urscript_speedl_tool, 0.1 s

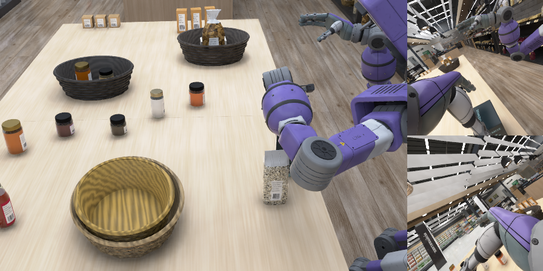R 347 504 1551, -94 11 -33, -34 -34 88, 96, tips 15 -12 123, 21 106 124, 4 106 125, -13 107 122. L 240 685 1275, 19 97 14, -7 15 -99, 94, tips 15 9 124, 21 -98 127, 4 -103 125, -12 -103 122. Camera 1689, -1 51 86, 100 2 0

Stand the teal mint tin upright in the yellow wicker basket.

speedl(in_tool([0.000, 0.000, 0.000, 0.00, 0.00, 0.00]), a=5) # right
rq_move(0) # right
set_thumb([0.000, 0.000, 0.000]) # right
set_index([0.000, 0.000, 0.000]) # right
set_middle([0.000, 0.000, 0.000]) # right
set_ring([0.000, 0.000, 0.000]) # right
speedl(in_tool([0.005, 0.002, 0.011, 0.04, -0.02, 0.05]), a=5) # left
rq_move(3) # left
set_thumb([0.000, 0.000, 0.000]) # left
set_index([0.000, 0.000, 0.000]) # left
set_middle([0.000, 0.000, 0.000]) # left
set_ring([0.000, 0.000, 0.000]) # left
